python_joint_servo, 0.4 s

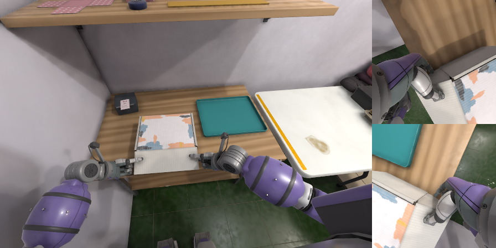R joints 11 40 -41 109 27 -55 150, 354 -101 821, 40 78 -48, 8 -55 -83, 44, tips 17 7 125, 15 87 125, 6 43 75, -10 40 66. L joints 2 25 -8 100 44 -66 104, 373 162 820, 28 -86 -43, -16 -48 86, 43, tips 18 -7 124, 15 -86 125, 7 -44 74, -10 -40 66. Torso joints 535. Base. Head -9 52. Camera 83 -11 1424, 61 -9 -78, -15 -99 0
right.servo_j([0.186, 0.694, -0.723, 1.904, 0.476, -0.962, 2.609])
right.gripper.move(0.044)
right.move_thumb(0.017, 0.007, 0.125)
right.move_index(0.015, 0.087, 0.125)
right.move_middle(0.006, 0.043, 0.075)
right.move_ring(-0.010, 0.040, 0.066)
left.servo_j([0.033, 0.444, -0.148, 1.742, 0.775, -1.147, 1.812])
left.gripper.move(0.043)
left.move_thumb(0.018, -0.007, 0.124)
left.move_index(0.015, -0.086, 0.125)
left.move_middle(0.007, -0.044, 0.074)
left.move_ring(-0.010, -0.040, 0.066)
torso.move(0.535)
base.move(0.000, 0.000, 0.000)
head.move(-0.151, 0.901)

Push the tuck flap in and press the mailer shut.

right.servo_j([0.258, 0.617, -0.779, 1.920, 0.285, -1.242, 2.645])
right.gripper.move(0.029)
right.move_thumb(0.019, 0.012, 0.125)
right.move_index(0.014, 0.087, 0.125)
left.servo_j([0.064, 0.440, -0.236, 1.816, 0.488, -1.225, 1.944])
left.gripper.move(0.029)
left.move_thumb(0.019, -0.012, 0.123)
left.move_index(0.015, -0.087, 0.125)
left.move_middle(0.007, -0.044, 0.073)
torso.move(0.534)
head.move(-0.149, 0.901)
